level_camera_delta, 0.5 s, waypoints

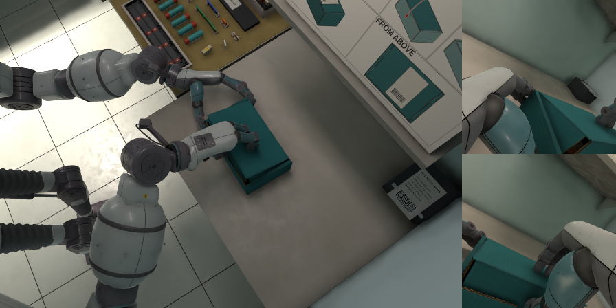R -43 831 311, 35 93 13, 87 -37 32, 48, tips 21 23 154, 29 90 155, 5 92 155. L -69 889 431, 47 36 -81, -86 0 -50, 119, tips 21 15 150, 31 -137 150, 6 -135 152. Base. Camera 934, -6 94 33, 100 6 0

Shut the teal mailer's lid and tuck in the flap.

R478507503498500505490t501507499i500500500m501494499 L500500500501500500497t498478502i500532507m499517501 B500500500
